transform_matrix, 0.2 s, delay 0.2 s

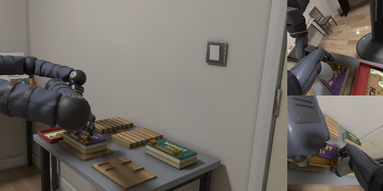R 471 -111 77, -1 0 -100, 99 -12 0, 13, tips 17 28 124, 15 67 125, 7 45 63, -10 43 56, -22 41 51. L 449 7 77, 1 0 -100, 51 86 0, 14, tips 15 -27 124, 16 -67 125, 7 -45 62, -10 -43 56, -22 -41 51. Base. Camera 103 -1150 482, 50 84 -21, 86 -51 4
right matrix: 0.118 0.993 -0.005 0.471 0.993 -0.118 -0.003 -0.111 -0.004 -0.005 -1.000 0.077; gripper: 0.013; thumb: 0.017 0.028 0.124; index: 0.015 0.067 0.125; middle: 0.007 0.045 0.063; ring: -0.010 0.043 0.056; little: -0.022 0.041 0.051
left matrix: -0.860 0.510 0.005 0.449 0.510 0.860 -0.002 0.007 -0.006 0.001 -1.000 0.077; gripper: 0.014; thumb: 0.015 -0.027 0.124; index: 0.016 -0.067 0.125; middle: 0.007 -0.045 0.062; ring: -0.010 -0.043 0.056; little: -0.022 -0.041 0.051
base: 0.000 0.000 0.000

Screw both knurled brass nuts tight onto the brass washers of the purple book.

right matrix: -0.496 0.868 0.000 0.472 0.868 0.496 -0.002 -0.112 -0.001 -0.001 -1.000 0.078; gripper: 0.018; thumb: 0.016 0.024 0.124; index: 0.015 0.070 0.125; middle: 0.007 0.043 0.071; ring: -0.010 0.041 0.061; little: -0.021 0.039 0.055
left matrix: -0.995 -0.104 0.005 0.448 -0.104 0.995 0.002 0.006 -0.005 0.001 -1.000 0.078; gripper: 0.017; thumb: 0.015 -0.024 0.124; index: 0.016 -0.069 0.126; middle: 0.007 -0.044 0.070; ring: -0.010 -0.040 0.061; little: -0.021 -0.039 0.055
